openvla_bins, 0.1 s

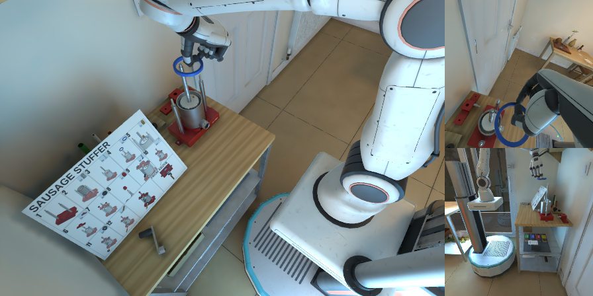R -72 -270 735, -18 41 90, 72 -57 40, 0, tips 25 54 154, 27 76 157, 9 63 89, -14 61 80, -32 59 72. Base. Camera 1614, -5 -51 -86

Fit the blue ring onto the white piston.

124 123 136 129 128 125 0 128 128 128 128 128 128 128 128 128 128 128 128 128 128 128 128 128 128
